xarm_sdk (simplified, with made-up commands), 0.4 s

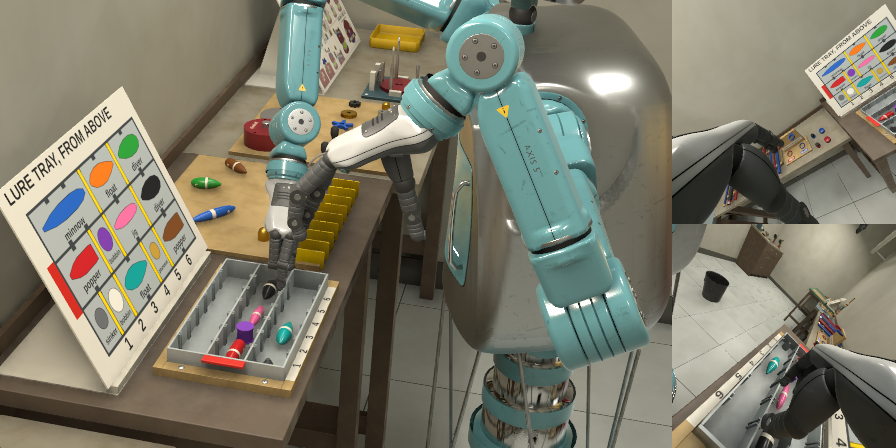R 396 1 67, 0 2 -100, 16 99 2, 28, tips 15 16 124, 15 76 125, 6 44 74. L 309 475 389, 0 0 -100, -100 0 0, 96, tips 15 12 123, 21 -106 124, 4 -106 125. Base. Camera 352 1483 900, -2 -89 -45, -100 -1 5
right.set_servo_cartesian([396.3, 1.4, 66.7, 178.6, -0.1, 170.6])
right.set_gripper_position(252)
right.move_thumb(15.1, 16.2, 124.4)
right.move_index(15.3, 75.8, 125.3)
right.move_middle(5.7, 43.5, 73.6)
left.set_servo_cartesian([309.1, 474.8, 388.8, -179.9, -0.1, -90.1])
left.set_gripper_position(850)
left.move_thumb(15.1, 12.0, 123.1)
left.move_index(21.2, -105.7, 124.2)
left.move_middle(4.1, -106.2, 125.3)
base.move(0.0, 0.0, 0.0)

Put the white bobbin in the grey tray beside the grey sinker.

right.set_servo_cartesian([399.1, -42.1, 66.4, 178.6, -0.1, 172.4])
right.set_gripper_position(189)
right.move_thumb(15.2, 21.9, 123.9)
right.move_index(15.4, 69.5, 124.8)
right.move_middle(6.3, 43.7, 74.2)
left.set_servo_cartesian([308.7, 475.3, 388.8, -179.9, -0.1, -90.1])
base.move(0.1, -0.2, 0.0)
